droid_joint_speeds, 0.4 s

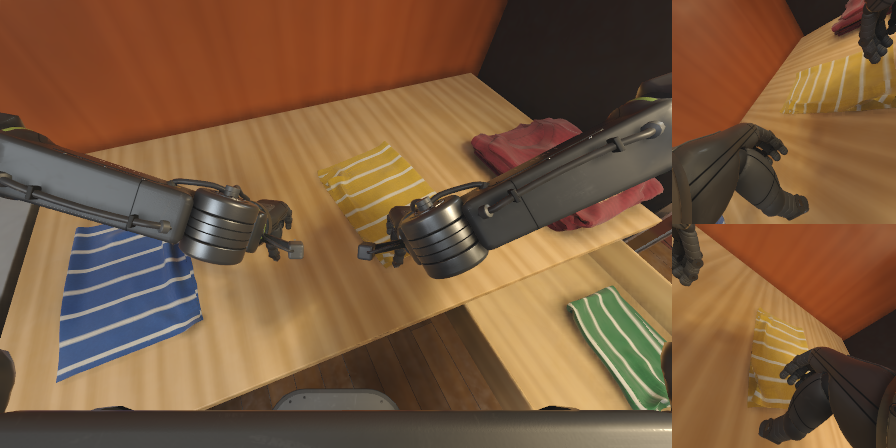R joints 117 33 -129 144 48 -74 121, 384 -103 902, -1 0 -100, 100 -3 -1, 54, tips 13 6 105, 18 72 106, 3 73 105, -10 73 102, -23 75 92. L joints 107 42 -120 142 45 -73 103, 396 99 902, 0 -1 -100, -99 14 0, 54, tips 13 -6 105, 18 -72 105, 3 -73 105, -11 -73 102, -23 -75 92. Torso joints 668. Base. Head 0 54. Camera 127 1 1327, 58 0 -82, 0 -100 0

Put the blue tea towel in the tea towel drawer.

[0.00, 0.00, 0.00, 0.00, 0.00, 0.00, 0.00, 0.33, 0.000, 0.000, 0.000, 0.000, 0.000, 0.000, 0.000, 0.000, 0.000, 0.000, 0.000, 0.000, 0.000, 0.000, 0.000, 0.00, 0.00, 0.00, -0.01, 0.00, 0.00, 0.00, 0.33, 0.000, 0.000, 0.000, 0.000, 0.000, 0.000, 0.000, 0.000, 0.000, 0.000, 0.000, 0.000, 0.000, 0.000, 0.000, 0.000, -0.059, 0.031, 0.472, 0.00, 0.00]
